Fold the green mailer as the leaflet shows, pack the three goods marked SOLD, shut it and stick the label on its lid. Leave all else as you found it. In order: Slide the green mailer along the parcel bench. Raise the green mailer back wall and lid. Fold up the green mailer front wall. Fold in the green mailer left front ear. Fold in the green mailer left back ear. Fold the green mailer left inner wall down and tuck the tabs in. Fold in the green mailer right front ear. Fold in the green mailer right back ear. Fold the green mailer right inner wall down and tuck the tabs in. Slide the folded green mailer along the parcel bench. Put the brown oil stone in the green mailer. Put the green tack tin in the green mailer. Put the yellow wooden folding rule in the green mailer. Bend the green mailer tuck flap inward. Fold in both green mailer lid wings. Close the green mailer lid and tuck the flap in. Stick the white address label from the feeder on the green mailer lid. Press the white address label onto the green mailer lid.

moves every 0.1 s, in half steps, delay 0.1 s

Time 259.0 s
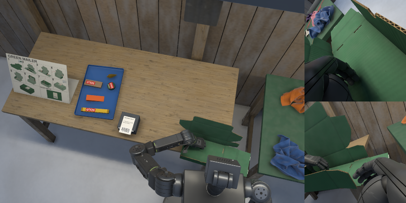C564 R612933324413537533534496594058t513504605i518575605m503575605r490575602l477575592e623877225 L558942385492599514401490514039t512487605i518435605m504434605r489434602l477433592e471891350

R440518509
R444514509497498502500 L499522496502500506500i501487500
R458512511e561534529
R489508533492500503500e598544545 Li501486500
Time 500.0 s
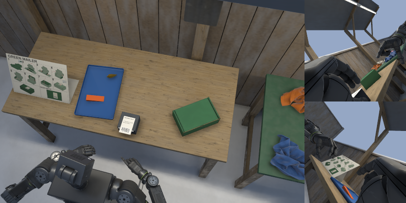C564 R451923354444565552452424543061t513489603i513589604m505537563r491533556l482533550e513894253 L399920366574564519438576484026t513480605i517442605m504441605r489441603l477439592e303900301

hold
hold
hold
hold
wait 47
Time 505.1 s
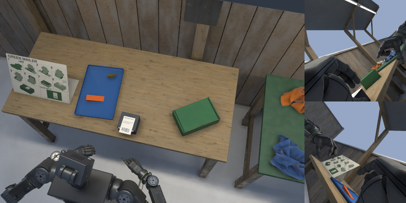C564 R451923354444565552452424543061t513489603i513589604m505537563r491533556l482533550e513894253 L399920366574564519438576484026t513480605i517442605m504441605r489441603l477439592e303900301

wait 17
R502518516502516499500t500504501i500496501
R502532536503532498500t500511501i500488501
R499540553505544496500t500516501i500483501
R497536557504548495500t500513500i500486500
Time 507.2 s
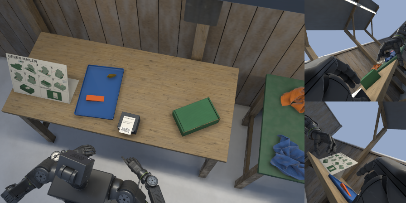C564 R451925357448565556454424546054t513494604i513584605m505537563r491533556l482533550e510897253 L399920366574565519438576484026t513480605i517442605m504441605r489441603l477439592e303900301

R495530554504548495500t500512500i500487500
R493524552502548493500i500494500
R493516548504546495500t500507500i500495500
R489508545505544496500i500497500
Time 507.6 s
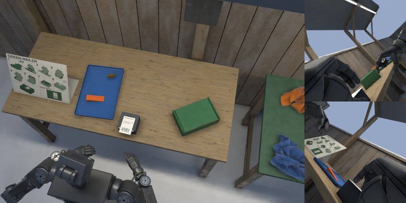C564 R450931367466565568466424555029t513510604i513567605m505537563r491533556l482533550e499907253 L399920366574565519438576484026t513480605i517442605m504441605r489441603l477439592e303900301

R488500541506544498500t500503500e443560544
R484492539509542498500t500501500
R482484533510542500500t500507499i500492499m500500499r500501499l500500499
R480476530510540500500t500502500i500499500m500500499
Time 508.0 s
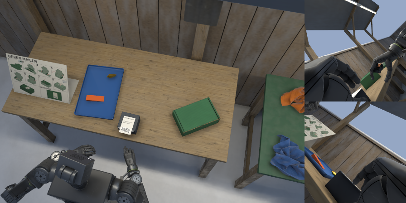C564 R449930375486563576478423560024t513514604i513564605m505537563r491533556l482533550e488915256 L399920366574565519438576484026t513480605i517442605m504441605r489441603l477439592e303900301

R479468523511540502500t501509499i501492499m500500499r500500499
R480464517512538503500t500498501i500503501m500500501r500500501e377528528
R480456510515538507500m500500501l500500501e387520528
R478450504515538507500e412518535
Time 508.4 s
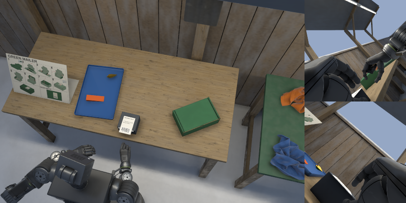C564 R445925381503559581492420559015t513520604i513558605m505536562r492534555l482533550e468920256 L399920366574564519438576484026t513480605i517442605m504441605r489441603l477439592e303900301

R478442497517536510500t500498500e436518537
R480442493517534510500e450518540
R486458491513524508500e462516536
R494478492e470514530
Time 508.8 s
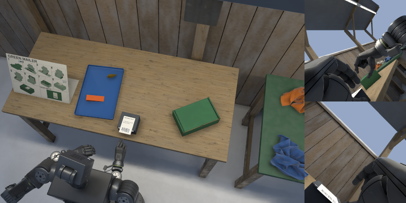C564 R442915381518552583508415552021t513515605i513563606m505537562r492534556l482533550e459921259 L399920366574564519438576484026t513480605i517442605m504441605r489441603l477439592e303900301

Re476510525
hold
hold
R502504496
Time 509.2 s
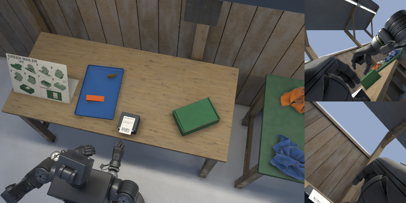C564 R441912381522550584512413549022t513515605i513563606m505537562r492534556l482533550e458922260 L399920366574564519438576484026t513480605i517442605m504441605r489441603l477439592e303900301

hold
R502508499
R504528519e505526551
R508554541e532540581
R511570559e553546605
R514574567e554542614
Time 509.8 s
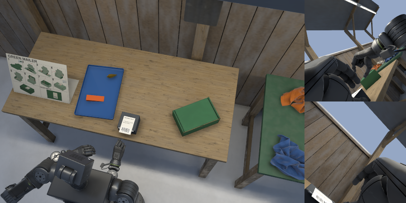C564 R441915384521550584512413548022t513515605i513563606m505537562r492534556l482533550e461924264 L399920366574564519438576484026t513480605i517442605m504441605r489441603l477439592e303900301

R516560565e546534610
R515544561500500500500e535526606
R517528557e528518599
R516516553e522512591
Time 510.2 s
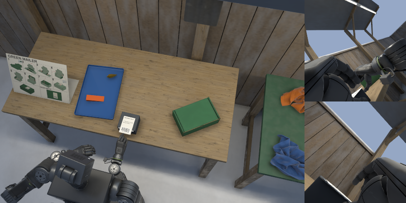C564 R443925395522550584512413548022t513515605i513563606m505537562r492534556l482533550e471929279 L399920367574564519438576484026t513480605i517442605m504441605r489441603l477439592e303900301

R514510537e511508569
hold
hold
hold
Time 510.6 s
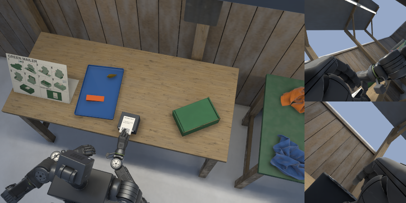C564 R445927402522550584512413548022t513515605i513563606m505537562r492534556l482533550e476930288 L399920367574564519438576484026t513480605i517442605m504441605r489441603l477439592e303900301

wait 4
R504502495
hold
R504504495
hold
hold
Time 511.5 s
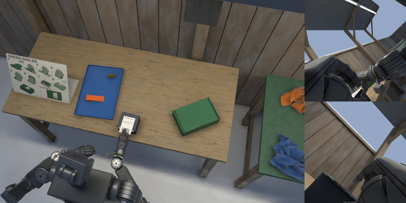C564 R445927402522550584512413548022t513515605i513563606m505537562r492534556l482533550e477930288 L399920366574564519438576484026t513480605i517442605m504441605r489441603l477439592e303900301

hold
Rt500504500i500497500
Rt500506500i500495500
Rt500506500i500494500
Rt500505500i500494500
Rt500505500i500494500
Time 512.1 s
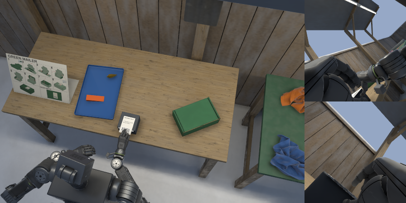C564 R445928402522550584512413548015t513520605i513559606m505537562r492534556l482533550e477930288 L399920366574564519438576484026t513480605i517442605m504441605r489441603l477439592e303900301

Rt500505500i500494500
Rt500505500i500494500
Rt499505500i500494500
Rt500505500i501494500
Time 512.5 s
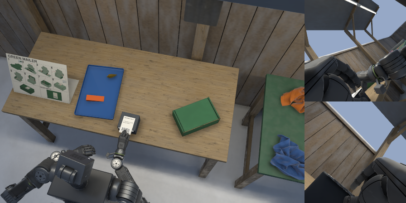C564 R445928402522550584512413548005t513526605i513551606m505537562r492534556l482533550e477930288 L399920366574564519438576484026t513480605i517442605m504441605r489441603l477439592e303900301

Rt500505500i501493500
Rt500506500i501494499
Rt500506500
Rt500502499
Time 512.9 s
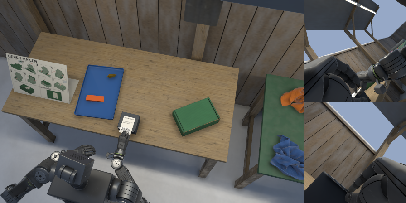C564 R445927402522550584512413548000t513531605i514545606m505537562r492534556l482533550e477930288 L399920366574564519438576484026t513480605i517442605m504441605r489441603l477439592e303900301

Rt501506497i501492497m500500499r500500499l501500499
Rt501509496i502489496m500500497r500500497l501500498
hold
Rm500500497l501500498
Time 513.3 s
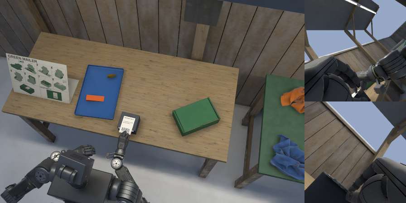C564 R445927402522550584512413548000t513533604i514544606m505537561r492534555l482533550e477930288 L399920366574564519438576484026t513480605i517442605m504441605r489441603l477439592e303900301

Rm500500497r500500498l501500498
R502502496r500500498
hold
Rm500500497r500500498l500500498
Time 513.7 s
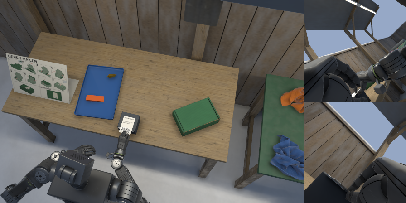C564 R445927402522550584512413548000t513533604i515544606m505537558r492534552l483533547e477930288 L399920366574564519438576484026t513480605i517442605m504441605r489441603l477439592e303900301

hold
R501502492
R499498486m500500498r500500498l500500498
R496494478
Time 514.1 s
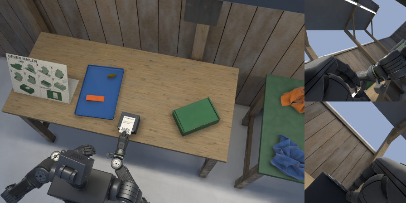C564 R445927402522550584512413548000t513533604i515544606m505537555r492534550l482533545e477930288 L399920366574564519438576484026t513480605i517442605m504441605r489441603l477439592e303900301

R494488468
R491480454t500506498m500501499r500501499l500501499
R489470444
R488462439
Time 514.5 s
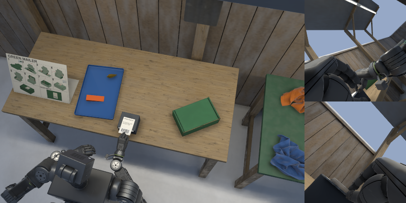C564 R444925398521550584512413548000t513534604i515544606m505537553r492534549l482533544e477929285 L399920366574564519438576484026t513480605i517442605m504441605r489441603l477439592e303899300

R487450438
R489436441t501507498r500501499l500501499
R490428450
R494428462
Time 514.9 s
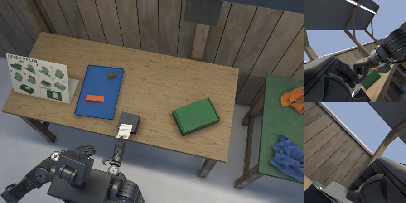C564 R442918389521550584512413549000t513534604i515543605m505538553r492535548l482534543e476928277 L399920367574564519438576484026t513480605i517442605m504441605r489441603l477439592e303900301

R497434475
R501444487
R502460493
R502478496
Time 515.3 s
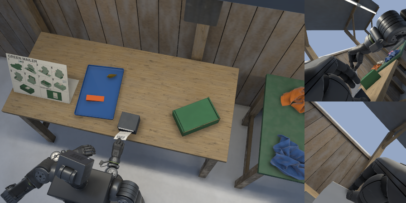C564 R441906385522550584512413549000t513534604i515543605m505538553r492535547l482535542e473927274 L399920366574564519438576484026t513480605i517442605m504441605r489441603l477439592e303900301

hold
hold
hold
hold
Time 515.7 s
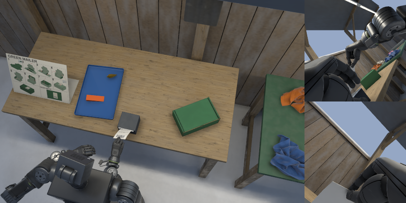C564 R440903385521550584512413549000t513534604i515543605m505538553r492535547l482535542e472928275 L399920366574564519438576484026t513480605i517442605m504441605r489441603l477439592e303900301

B500498500
B500494500
B501487500
B501479500
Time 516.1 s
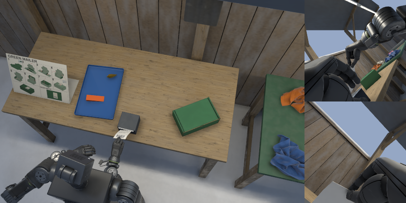C564 R441903385522550584512413548000t513534604i515543605m505538553r492535547l482535542e473928275 L399920366574564519438577484026t513480605i517442605m504441605r489441603l477439592e304900300

B501471499
B501464497
Rt503507497r499501499 B501459498
B502454500
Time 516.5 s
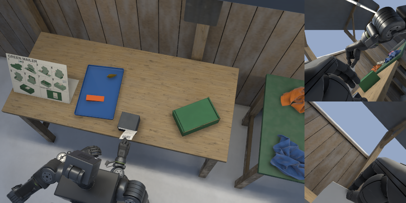C564 R452903383521550584512413549000t513534604i515543605m505538553r492535547l482535542e485927272 L410920365574564519438577484026t513480605i517442605m504441605r489441603l477439592e315899298

B503449501
B505444501
B505439501
L512504496 B505435501
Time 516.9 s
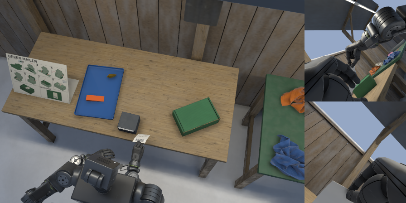C564 R473902378521550584511413548000t514534604i515543605m505538553r491536547l482535542e507927267 L431920360574564519438577484026t513480605i517442605m504441605r489441603l477439592e337899294

R512508496 B504432501
L512504496 B504429501
B504427501
L508504494 B504427501
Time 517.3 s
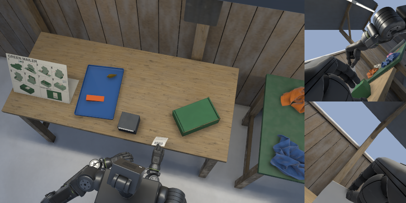C564 R501903373521550584511413549000t514534604i515543605m505538553r491536547l482535542e536927262 L460920355574564519438577484026t513480605i517442605m504441605r489441603l477439592e365899289

B505426502
B504424503
L467500472 B504428502
R475502483e494516549 L475502483 B503431501
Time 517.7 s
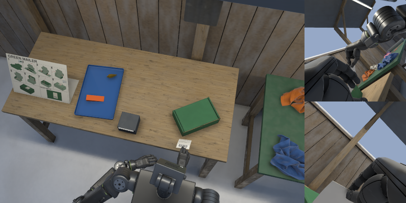C564 R536903369520551584513414549000t514534604i515543605m505538553r491536547l482535542e564927255 L495920351573566519436575483026t513480605i517442605m503441605r489441603l477439592e397898277

R483510507 L482508506 B503434500
B506436503
L494508492 B508440503
B504443500
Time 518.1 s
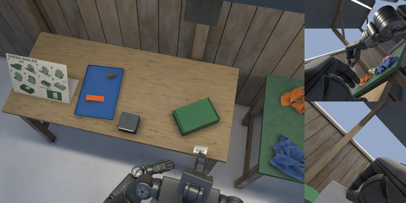C564 R560903364520550584511414549000t514534604i515543605m505538553r491536547l482535542e592928252 L519920346574565520438576482026t513480605i517442605m504441605r489441603l477439592e426898270

L503502473 B499448497
B496454493
B493461489
R512516506 B491469488
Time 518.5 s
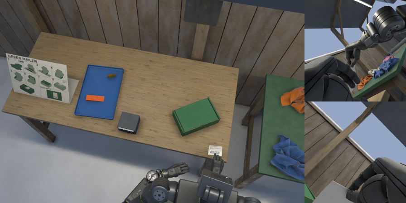C564 R580902360518549585510413548000t514534604i515543605m505538553r491536547l482535542e618927250 L540919340573564522438577482026t513480605i517442605m504441605r489441603l477439592e449898266

L515508507 B492479490
R514512505 L514506509 B494488497
B492497502
hold
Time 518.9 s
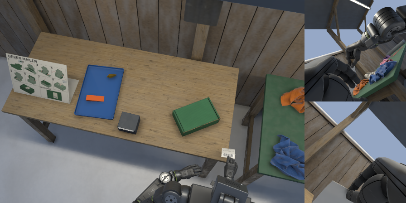C564 R598903357521550584511413548000t514534604i515543605m505538553r491536547l482535542e633927247 L557920339574564520438577484026t513480605i517442605m504441605r489441603l477439592e462900272

L501500494
hold
hold
hold
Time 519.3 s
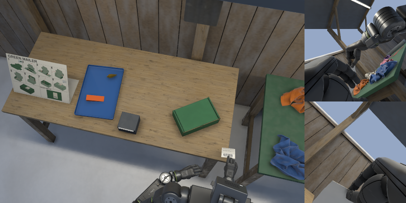C564 R597903357520550584511413549000t514534604i515543605m505538553r491536547l482535542e634927248 L555920339574564520438577483026t513480605i517442605m504441605r489441603l477439592e462900271

L506504495
hold
hold
hold
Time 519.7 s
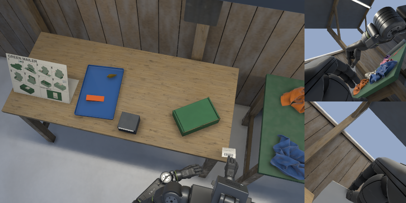C564 R598903358520550584511413549000t514534604i515543605m505538553r491536547l482535542e634927248 L556920339574564520438577483026t513480605i517442605m504441605r489441603l477439592e462900272

hold
hold
R502502496 L506498498500500500500t502499500i500497501 B500500500
Lt521490499i501483501m500491502r500497500
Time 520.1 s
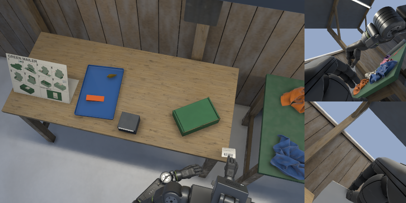C564 R598903358520550584511413549000t514534604i515543605m505538553r491536547l482535542e634927248 L556920339574564520438577483026t513480605i517442605m503441605r489441603l477439592e462900272

L506500498t539473489i503461494m500468502r499481501l498493500
Rt503506498i501491496 Lt540457475i504452484m500449494r498464497l494480496
Lt521449464i504457477m500445481r497453487l491466487
Lt498456466i502476483m500462479r497460482l493471485
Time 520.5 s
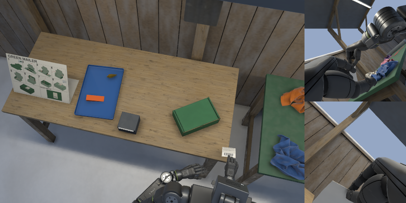C564 R598902358520550584511413549000t514534604i515542605m505538553r491536547l482535542e634927248 L557919339574564520438577483036t551457596i520405601m503410608r488422604l474431591e462900272

Li501489490r498474483l496479485
Lt493489491i501496495m500493493l498490491
Rt502506498i501492497 Lt494496498r500495494l499494494
R497504512502494503500t502505498i501493497 L492498516495496504500t496498501
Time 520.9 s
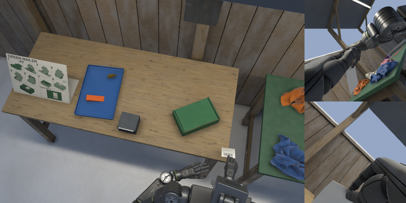C564 R597902358520550584511413549000t514534604i515542605m505538553r491536547l482535542e634927248 L556919339574564520438577483025t551415562i522381583m503373587r485381584l467399574e462900272

R478502548506482505500t501506498i500492497l500500501e484524596 L464490559484490509500
R461498586512470509500i500493497m500500501r500500501e500526642 L436484599475482511500t498499500
R452498610514462512500t501505499e501522663 L420480628468480511500
R448496618516460515500i501494498e502512672 L417478630467476509500
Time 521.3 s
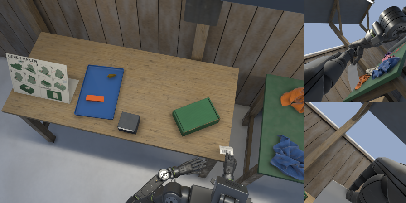C564 R594902364512548587509412547000t513534604i514542605m505538553r491536547l481535543e635929255 L551918346571568519437573475024t547413563i523380581m503372586r485379581l467397572e458896278

R446494619516460515500e502498675 L420474621468474511500t501500500r500500501
R446492619515460517500m500500501l501500501 L418474612470468517500
R445490617509458516500r500499501 L415470610472464530500t499500500
R444490616503460515500 L418470612474462539500t498499500e465376595
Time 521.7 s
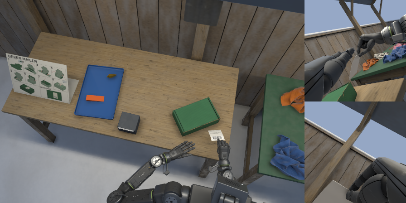C564 R583900385488540591506409541000t513533604i514542605m505538554r491536548l481535543e640929278 L537915367565575515438563454025t548413562i523380581m503372586r485378582l467397572e450885292

R445494615497466512500 L436476619483466547500t497499500e484388611
R447498613490474507500 L454486630489470553500t496499500e505400625
R446504612487484502500 L463494636495478554500t499500500r500500499e527390644
R444506610486490498500 L476498637494482546500t502501500e552360663
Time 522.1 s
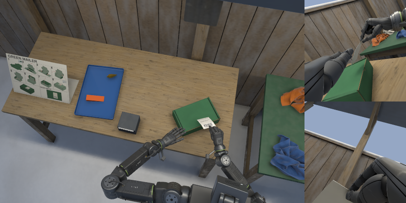C564 R573899404468538587505409542000t513533604i514542605m505538554r491535549l482535544e637926298 L524913386544589514436542436023t545412562i523380581m503372586r485379582l467397572e445865308

R442510610486494498500e419430634 L485510635498488544500e586336675
R451508593489496498500e429430619 L491514616500490540500e593366650
R473504557 L499506570e570430595
Le529502543
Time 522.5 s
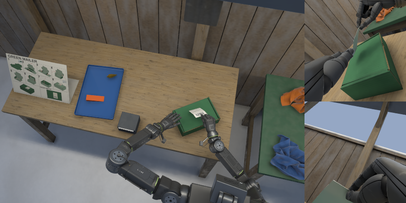C564 R562901423464545582502413549000t513533604i514542605m505538554r491535549l482535544e630918314 L516915410521597512433523429024t546413562i523380581m503372586r485379581l467397572e456838334

L509512478
hold
L486526463
hold
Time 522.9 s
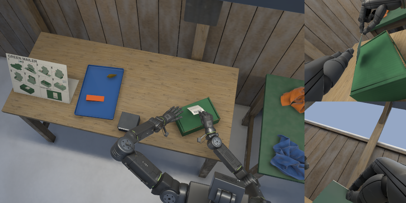C564 R561903426466548581501414551000t513533604i514542605m505538554r491535549l482535544e630916316 L520912417519597516431525432024t546413562i523380581m503372586r485379581l467397571e462830340

R501484494 L478532469491490512500
L479530471
Re460480540 L484528472493494510500e475568493
Re464486542 L489528471e470580490
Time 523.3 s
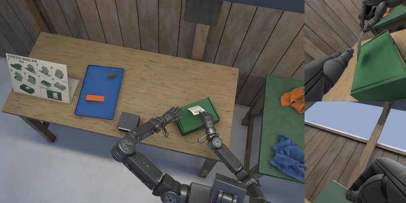C564 R561901425465547581501414550000t513533604i514542605m505538554r491535549l482535544e630916317 L519911417518597516433524430024t546413562i523380581m503372586r485379581l467397571e463830340

R506498498e467492546 L490526473494496509500e468588486
Re468496548 L494520475496496508500e469588485
Re470500550 L498516477e471592487
Re471504551 Le472596486
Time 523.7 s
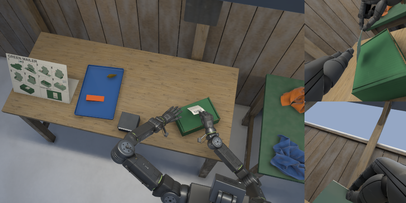C564 R561901425464546581501413550000t513533604i514542605m505538554r491535549l482535544e632918319 L518911417517597517432524431024t546413562i523380581m503372586r485379581l467397571e462833338

R505498496e471506551 L498516477e472598486
Re469506552 L498514477e475598489
Re469506552 L502510479e478594491
Re468506551 Le482592496
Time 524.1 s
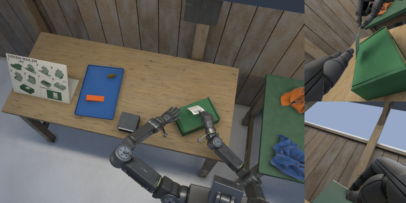C564 R561901425465546581501413550000t513533604i514542605m505538554r491535549l482535544e634922323 L517913416515598516431522431024t546413562i523380581m503372586r485379581l467397571e459840334

Re468506551 L510500483e487588499
Re465506550 L512496486e490586503
R504498495e464506549 Le494582505
Re463504547 Le496576508
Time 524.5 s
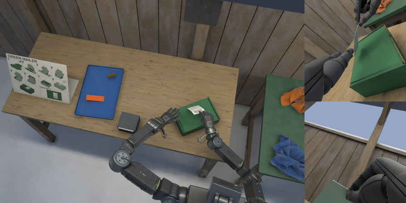C564 R561901425465547581501414550000t513533604i514542605m505538554r491535549l482535544e636926326 L516914416514598516431521430024t546413562i523380581m503372586r485379581l467397571e457849331

Re462500543 L509500488497494500500e497566510
R503502498e461494538 Le499556513
Re459492532
hold
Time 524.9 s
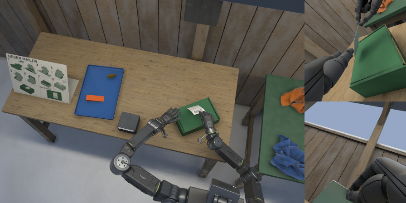C564 R561901425465546581501413550000t513533604i514542605m505538554r491535549l482535544e637930330 L516914416514598516432521429024t546413562i523380581m503372586r485379581l467397571e456856329

hold
hold
hold
Le507512520
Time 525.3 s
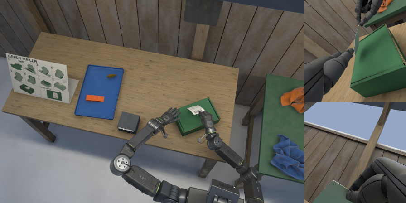C564 R561901425465546581501413550000t513533604i514542605m505538554r491535549l482535544e637931331 L516914416514598516433521429024t546413562i523380581m503372586r485379581l467397571e456857329

L511500487499498498500e518488521
R505500496 Le528470524
L510498490e532468526
Le530482530
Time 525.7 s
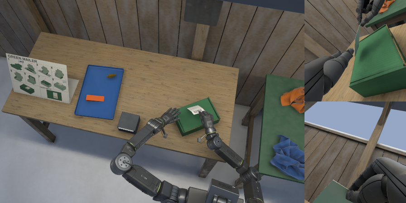C564 R561901425465546581501413550000t513533604i514542605m505538554r491535549l482535544e637931330 L516914416515598514434521428024t546413562i523380581m503371586r485379581l467397571e459851328

Le524496532
L511498495e516506533
L509498496e509516533
L508498497500500500500
